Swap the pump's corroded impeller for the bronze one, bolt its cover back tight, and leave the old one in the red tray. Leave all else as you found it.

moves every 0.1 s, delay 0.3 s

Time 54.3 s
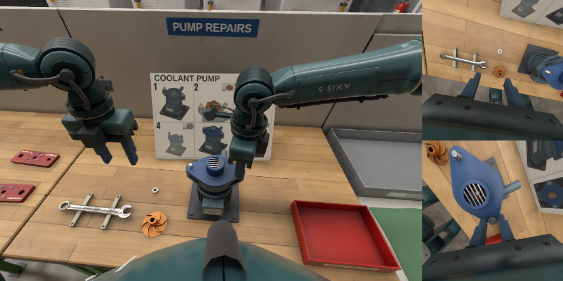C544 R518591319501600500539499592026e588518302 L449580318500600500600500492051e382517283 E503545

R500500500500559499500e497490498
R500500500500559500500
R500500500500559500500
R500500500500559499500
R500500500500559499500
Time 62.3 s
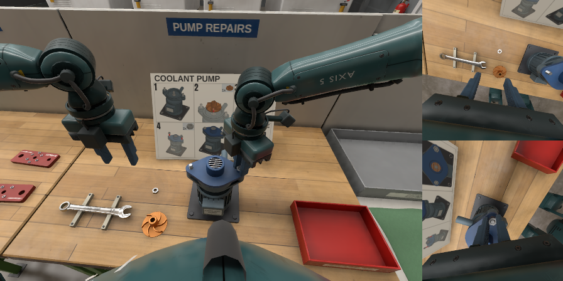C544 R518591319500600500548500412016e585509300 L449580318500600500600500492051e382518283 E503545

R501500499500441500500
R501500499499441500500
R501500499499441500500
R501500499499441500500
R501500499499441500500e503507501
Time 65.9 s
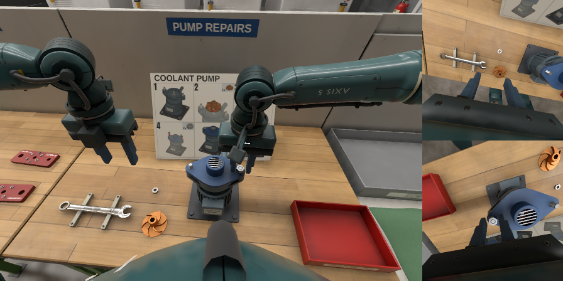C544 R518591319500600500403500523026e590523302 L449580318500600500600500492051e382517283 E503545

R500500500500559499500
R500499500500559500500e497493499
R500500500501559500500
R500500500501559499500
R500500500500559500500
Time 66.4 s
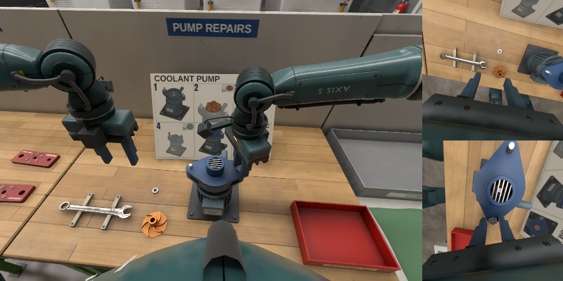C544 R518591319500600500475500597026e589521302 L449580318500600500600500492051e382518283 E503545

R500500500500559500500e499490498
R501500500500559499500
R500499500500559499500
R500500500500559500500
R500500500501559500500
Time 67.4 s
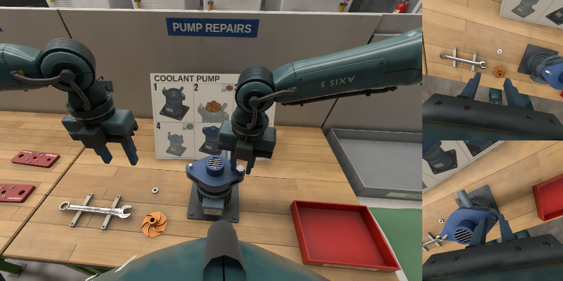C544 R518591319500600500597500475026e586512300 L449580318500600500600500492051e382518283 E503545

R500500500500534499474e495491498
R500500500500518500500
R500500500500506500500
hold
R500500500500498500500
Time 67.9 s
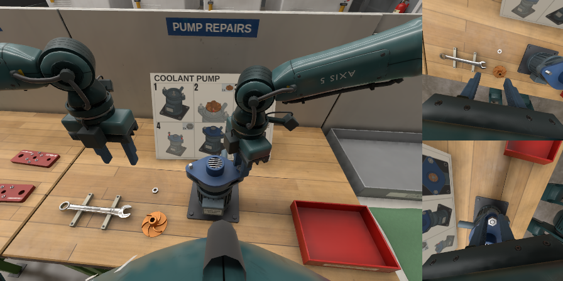C544 R518591319500600500529500404022e584507299 L449580318500600500600500492051e382517283 E503545

R500500500500488500500
R500500500500476500500
R500500500499462500500
R501500500499451500500
R501500500500446500500
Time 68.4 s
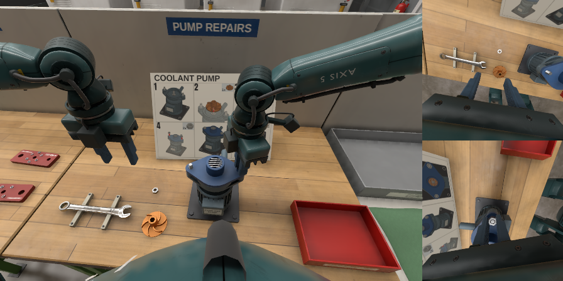C544 R518590319500600500527500404016e584507299 L449580318500600500600500492051e382517283 E503545

R501500499500445500500e503508502
R501499499500445500500
R501499499499445501500
R501499499499445500500e503507501
R501499499500445500500
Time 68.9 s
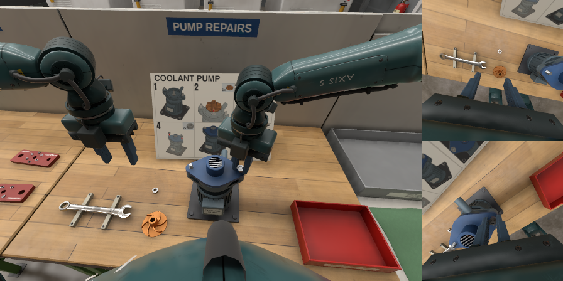C544 R518591319500600500593500462016e586512300 L449580318500600500600500492051e382517283 E503545

R501499499500445500500
R501499499499445500500
R501499499499445500500e503503500
R502499499499445500500
R502499500499445500500
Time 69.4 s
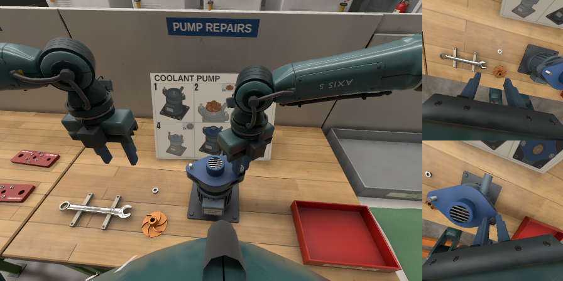C544 R517590319500600500581500559016e588516301 L449580318500600500600500492051e382517283 E503545

R502499500499445500500
R502499500499445500500
R502499500499445500500e502504500
R502499500499445500500
R502499500500445500500
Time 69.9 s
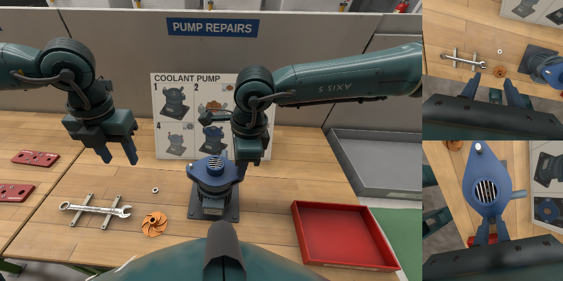C544 R517590319500600500492500600016e589520302 L449580318500600500600500492051e382518283 E503545

R501499500500445500500e502503500
R501499500499445500500
R501499500499444500500
R501499500499446500500
R501499500500456500500e501501500
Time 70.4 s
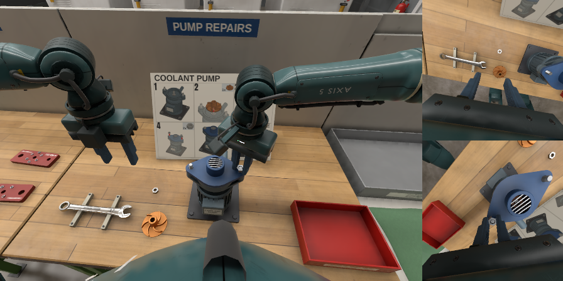C544 R517590319500600501416500554016e590522302 L449580318500600500600500492051e382517283 E503545

R501500500500469500500
R501500500500483500500
hold
hold
R500495500
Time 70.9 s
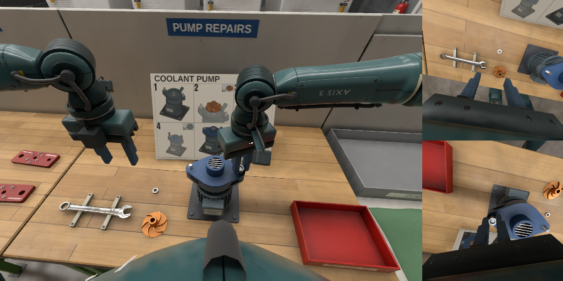C544 R518590319500600500408500462016e590525302 L449581318500600500600500492051e382518283 E503545

R502490500 L502500500
R511483502 L511499501
R523481504 L522499501500500500504
R538493506 L535498503
R548512507 L545498504500500500504
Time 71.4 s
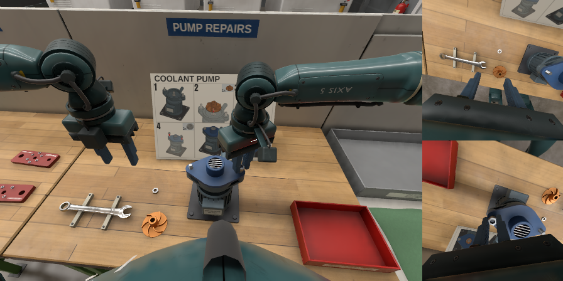C544 R518588319500600500410500457016e591524302 L450581318500600500600500492051e383518283 E503545

R546531506499500500500 L550498504e541487531
R538544505e524519483 L550498503500500500503e544487528
R530551504 L549497504
R524554504 L549498504500500500504
R518556502 L549498504
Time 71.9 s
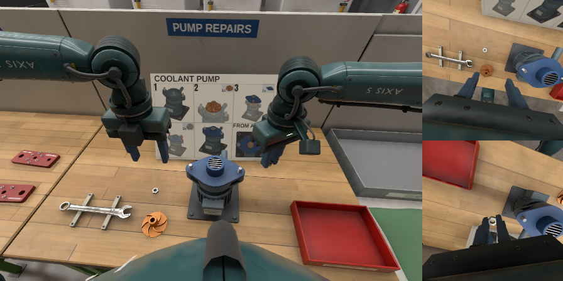C544 R537590322500600500410500457016e606527292 L469580319500600500600500492058e397513297 E503545

R512556501 L548498503
R507547501 L539499503
R503535501 L528499502
R501521500 L514499501
R500511500
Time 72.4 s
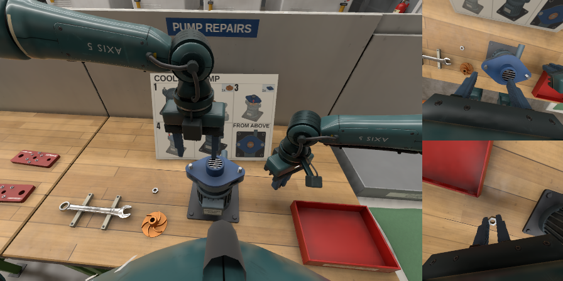C544 R549619324500600499410500457016e611540289 L496579321499600499600501492065e422510308 E503545

R500505500 L500500500
hold
R500501500
hold
R500501500500500500518 L500502500500500500497
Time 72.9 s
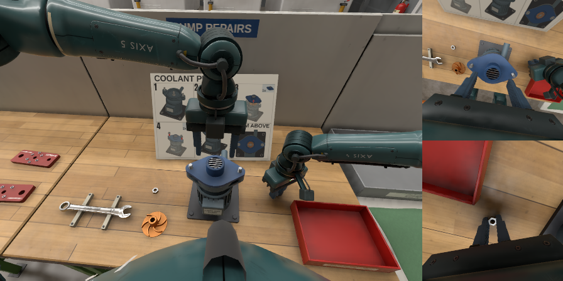C544 R550630324500600500410500457016e610545290 L504578321500600500600500492065e430510310 E503545

L501511500
L502521499
L501523499
L500520499
L500517500
R500499500 L500515500500501500460e504505502
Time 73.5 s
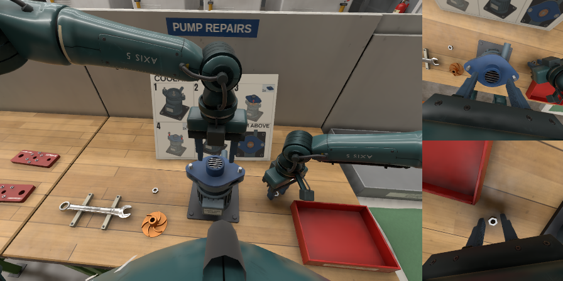C544 R550630324500600500410500457033e610545289 L504583321500600500600500492062e430512311 E503545

R500492500e500493501 L500509500500501500460e502502501
R500483499500500500503 L500503500500500500460e500499500
R501470496500504500500 L500500500500500499460
R503459493500509500505 L501500500500500500490
R504453488500513500500 L501500500500500500490
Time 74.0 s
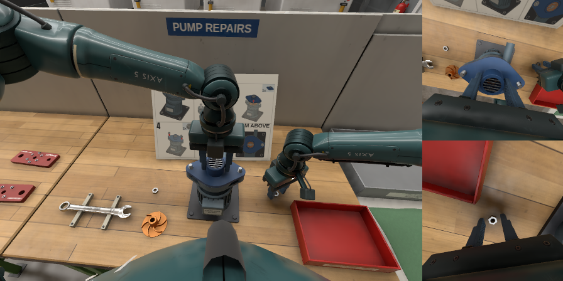C544 R550628324500600500410500457034e610544289 L504591321499600500600500491046e432515312 E503545

R505452485500516500504 L501500500500500500490
R506453483500517500500
R506453482499517500503
R506452482499517500500e509478484
R506454483499516500500
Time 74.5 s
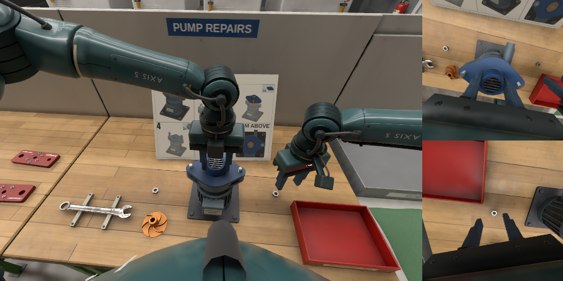C544 R552605318500600501403500477044e616535284 L504592321500600500600500491046e432515312 E503545

R505462486500513500500
R503473490499510500500
R502486495
R501496499500502500503
hold
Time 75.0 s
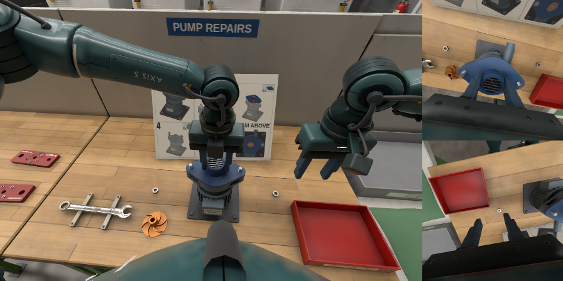C544 R555582310499600501400499505047e622525275 L504591321500600500600500491046e432515312 E503545

hold
R500500500
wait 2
L501496500
R499500500 L501491500
R490501502 L501482500
R479501505500500500497 L497477501
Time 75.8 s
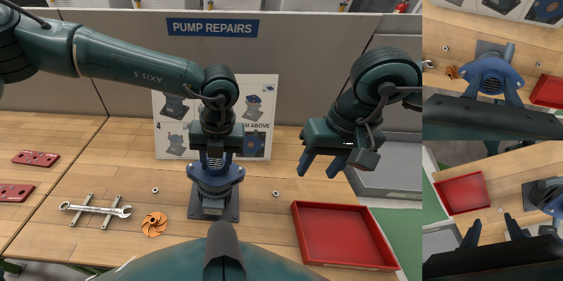C544 R555580309500600501400499508050e622524274 L504591321500600500600500491046e432515312 E503545

R466502508 L479481507
R455503510e465491537 L459489513
R450503511 L448496517500500499500
R450502511 L446498518
R451503511500500500500 L446500517
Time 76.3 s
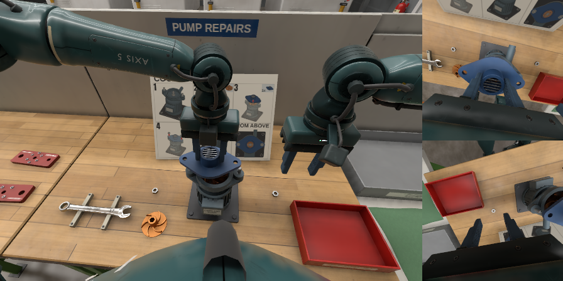C544 R544580311500600500400499508047e616522282 L498583323499600500600501491046e427512310 E503545

R452503511500500500497 L447503517e461506481
R451503511 L449512517e466509482
R453503510 L451520516e470513483
R461502509 L455530514e474517485
R472501507 L459535514e479519488
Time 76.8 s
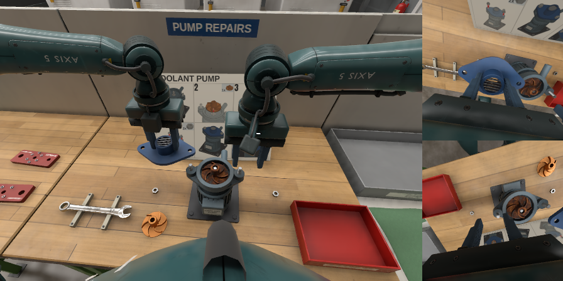C544 R518582317500600500400500508044e593520300 L469584333500600500600500491046e403515301 E503545

R486501503 L460537513e483520490
L460537513500499500500e486519491
R500500500 L461537513e488516491
L460537513
L461537513
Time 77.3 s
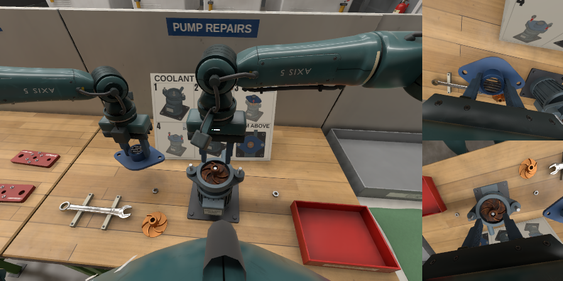C544 R502583320500600500400500508044e576520306 L445602341500600500600500491046e391524294 E503545

L464535512
L476529508
L489522504
L497514501
L500508500
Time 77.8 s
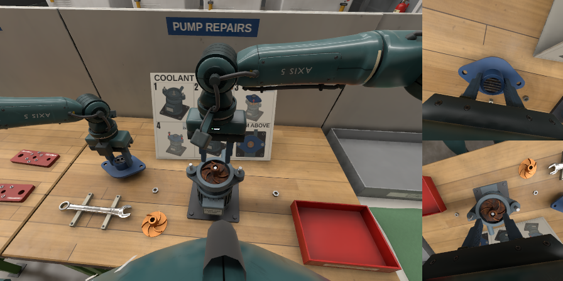C544 R502583320500600500400500508044e576520306 L425621347500600499600500492046e386533291 E503545

L501503500
hold
hold
R500513500500500500493 L500501500500500499517
R500525501
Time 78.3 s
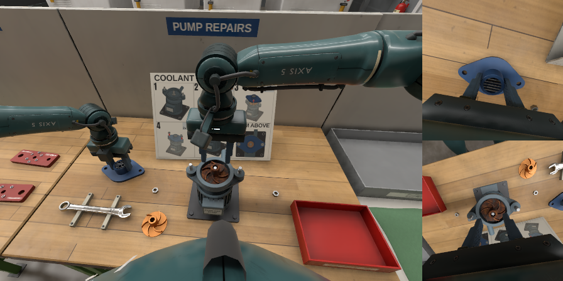C544 R502583320500600500400500508044e576520306 L423627348499600500600501492046e387537292 E503545

R500527501
R500520500500500500462
R500511499
hold
hold
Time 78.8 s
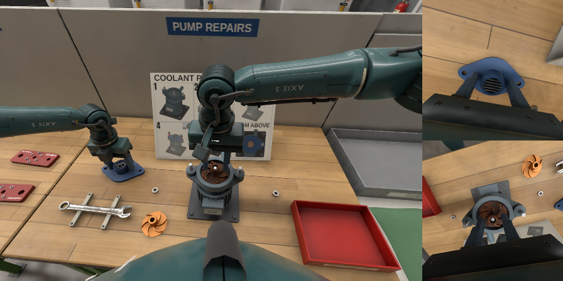C544 R502591321500600500400500508037e575524307 L423627348500600500600500492063e387537292 E503545

L500498500
L500490500
L501480499
L505470495500498500500
L511466488500495500495e493484491
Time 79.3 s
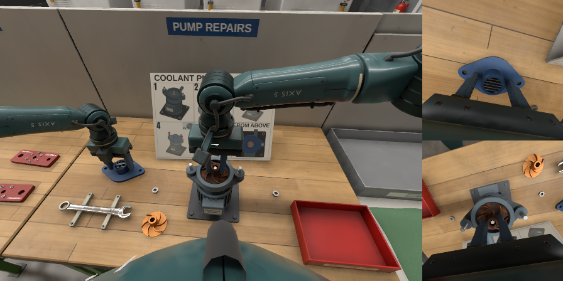C544 R502593321500600500400500508022e575526308 L423627348500600500600500492063e386537292 E503545

L522478475500490500500e495486493
L532493462499484500492
L537501456499481501500
L538502455500481501497
L538502455500481500500
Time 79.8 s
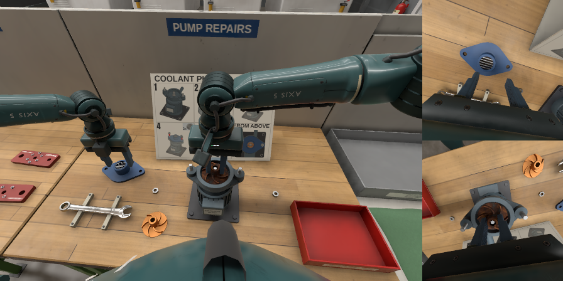C544 R502594321500600500400500508022e575526308 L428614342500600500600500500058e383531288 E503545

L538502455499481500497
L538501455499481500500
L536501457500482500500e517499518
L529501465500485500500
L521501475499489500500
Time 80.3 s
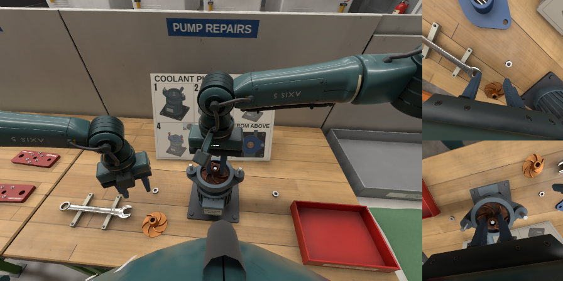C544 R502594321500600500400500508022e575526308 L449615318500600500594500534048e385531290 E503545

L511501487499493499500
L503500495500497500497
L500500499500500500497
hold
hold
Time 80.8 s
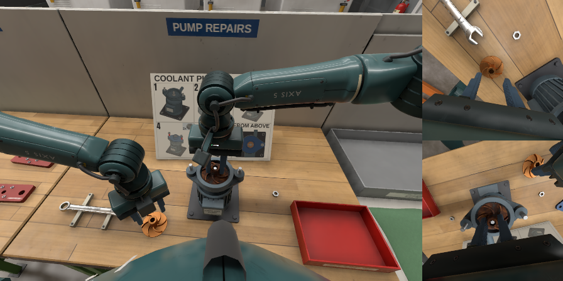C544 R502593321500600500400500508022e575526308 L462615302500600500583500556048e392531297 E503545

hold
R500497500 L498514501500504500495
R500491500 L496527502500508500500
R500483500 L497529501500507500500
R503478499 L499522501500503500460
R515475496e515485493 L500513500
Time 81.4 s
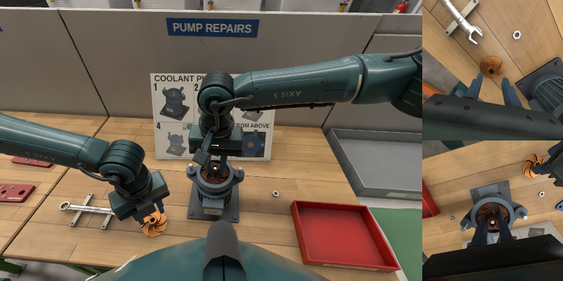C544 R502593321500600500400500508022e575526308 L462616302500600500584500555041e392533297 E503545

R531476491e529483487
R545484487
R553494484
R557501483
R557506482
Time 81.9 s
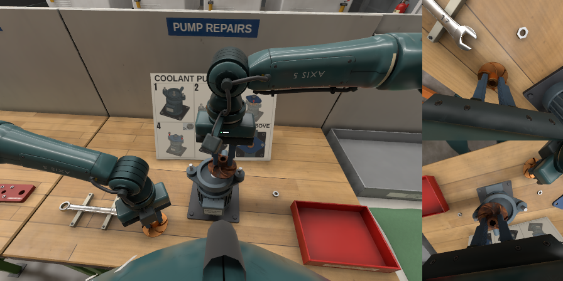C544 R508582319500600500400500508022e582519304 L461627302500600500588500548023e394538298 E503545

R556515483e550511463
R554523483e544514461
R551528484e540518459
R550530484e536521456
R550530485e533519452
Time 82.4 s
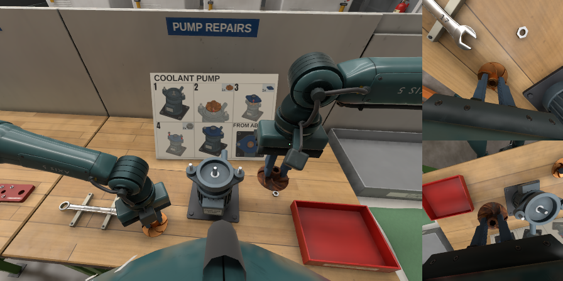C544 R535583311499600500400499508022e610522288 L461627302500600500588500548023e394538298 E503545

R549530485
R549531484
R548530485
R539524488
R528516491
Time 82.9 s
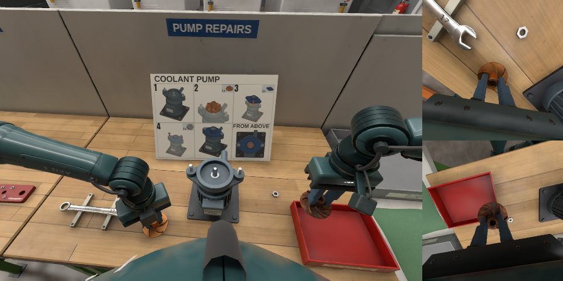C544 R565601302500600500400500508022e629533263 L461628302500600500588500548023e394538299 E503545

R515508495
hold
hold
hold
hold
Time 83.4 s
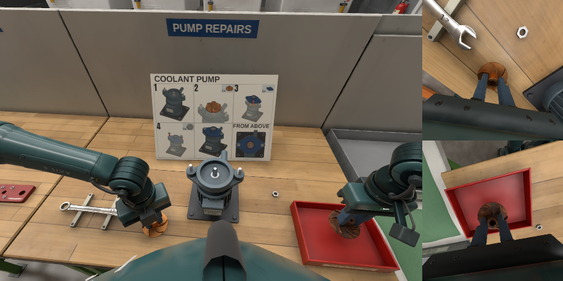C544 R583612296500600500400500508022e634538244 L461628302500600500588500548023e394538299 E503545

R500513500
R500526500
R500529500
R500523500
R500516500
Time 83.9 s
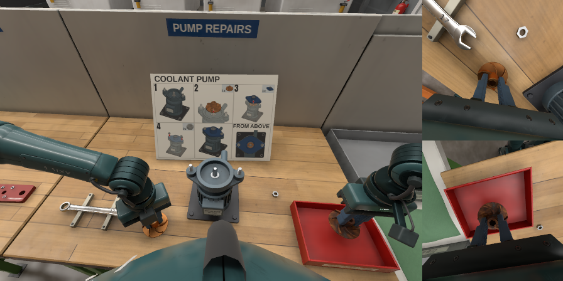C544 R583612297500600500400500508022e634538245 L461628302500600500588500548023e394538299 E503545

R500511499
hold
R500501500
hold
hold
